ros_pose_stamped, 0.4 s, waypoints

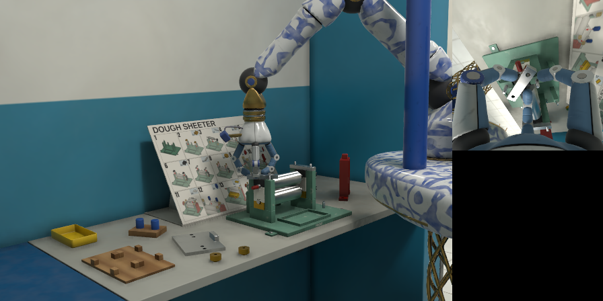R 185 468 131, -1 0 -100, 98 -21 -1, 36, tips 0 -26 133, 22 13 133, -23 13 133. Base. Camera -1122 774 407, 97 -17 -15, -18 -98 -3
pose: {position: {x: 0.1853, y: 0.4677, z: 0.1314}, orientation: {x: -0.777, y: -0.630, z: 0.004, w: 0.003}}
gripper: {position: 0.0361}
thumb: {thumb_x: 0.0000, thumb_y: -0.0264, thumb_z: 0.1327}
index: {index_x: 0.0221, index_y: 0.0129, index_z: 0.1331}
middle: {middle_x: -0.0226, middle_y: 0.0131, middle_z: 0.1328}
base: {forward: 0.0000, left: 0.0000, turn_left: 0.000}

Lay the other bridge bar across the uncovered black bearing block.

pose: {position: {x: 0.1853, y: 0.4677, z: 0.1254}, orientation: {x: -0.774, y: -0.633, z: -0.001, w: 0.003}}
gripper: {position: 0.0362}
index: {index_x: 0.0222, index_y: 0.0130, index_z: 0.1330}
middle: {middle_x: -0.0221, middle_y: 0.0127, middle_z: 0.1330}
base: {forward: 0.0003, left: -0.0006, turn_left: 0.000}
